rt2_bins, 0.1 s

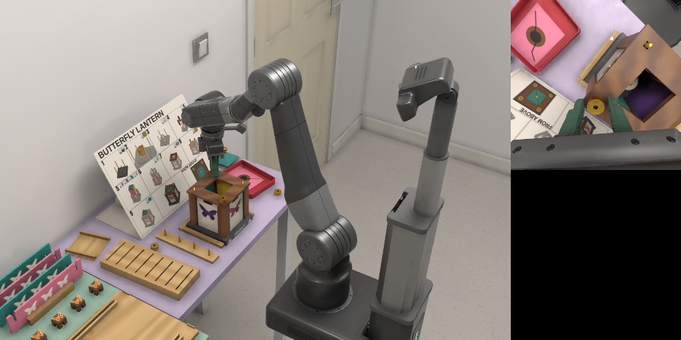R 524 -166 162, 0 0 -100, -68 73 0, 34. Base. Camera -444 1200 1378, 42 -69 -59, -85 -52 1

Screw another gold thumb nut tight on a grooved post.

0 127 128 128 128 128 136 254 128 128 128
